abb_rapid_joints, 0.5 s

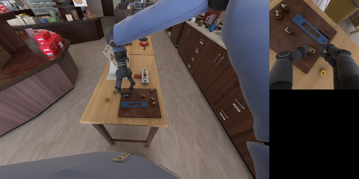R joints 116 -7 -111 99 -71 47 49, 513 194 890, -38 -23 -89, -76 63 16, 32, tips 0 -28 177, 15 26 178, -15 27 178. Torso joints 554. Camera 132 22 1369, 65 19 -74, 28 -96 0
MoveAbsJ [115.9,-7.0,-111.5,98.9,-71.0,46.9,48.9], vmax, fine, tool0;
g_MoveTo 32.1;
Set_thumb [0.0,-28.2,176.7];
Set_index [15.2,26.3,178.2];
Set_middle [-15.2,26.6,177.6];
Set_torso [554.3];

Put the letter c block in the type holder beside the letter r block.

MoveAbsJ [113.6,-6.6,-112.1,99.3,-70.1,44.1,50.7], vmax, fine, tool0;
g_MoveTo 31.9;
Set_thumb [0.0,-27.5,176.6];
Set_middle [-15.2,26.5,177.6];
